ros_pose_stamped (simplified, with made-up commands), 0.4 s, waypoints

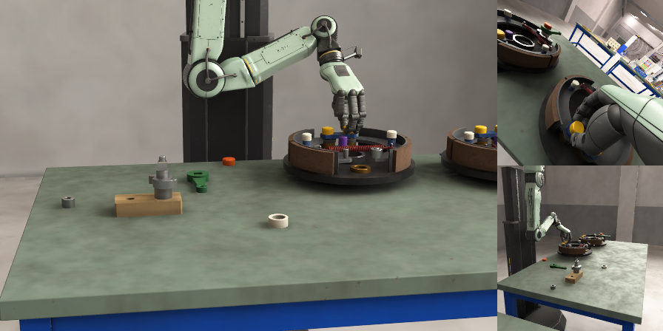R 109 332 925, 0 0 -100, 93 38 0, 20, tips 18 37 148, 31 77 149, 8 76 150, -14 52 67. Base. Camera 2111 190 1349, -96 -6 -26, -6 100 0
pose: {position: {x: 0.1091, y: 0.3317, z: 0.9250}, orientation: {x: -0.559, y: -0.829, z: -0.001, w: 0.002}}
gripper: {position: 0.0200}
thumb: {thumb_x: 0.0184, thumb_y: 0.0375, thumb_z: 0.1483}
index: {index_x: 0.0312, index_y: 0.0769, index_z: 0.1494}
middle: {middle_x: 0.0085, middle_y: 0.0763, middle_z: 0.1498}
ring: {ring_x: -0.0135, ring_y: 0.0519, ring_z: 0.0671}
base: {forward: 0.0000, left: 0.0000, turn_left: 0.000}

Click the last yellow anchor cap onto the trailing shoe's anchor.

pose: {position: {x: 0.1085, y: 0.3322, z: 0.9145}, orientation: {x: -0.558, y: -0.830, z: 0.001, w: -0.002}}
gripper: {position: 0.0057}
thumb: {thumb_x: 0.0215, thumb_y: 0.0661, thumb_z: 0.1375}
index: {index_x: 0.0287, index_y: 0.0628, index_z: 0.1447}
middle: {middle_x: 0.0074, middle_y: 0.0619, middle_z: 0.1438}
ring: {ring_x: -0.0135, ring_y: 0.0510, ring_z: 0.0680}
base: {forward: -0.0002, left: 0.0000, turn_left: 0.001}
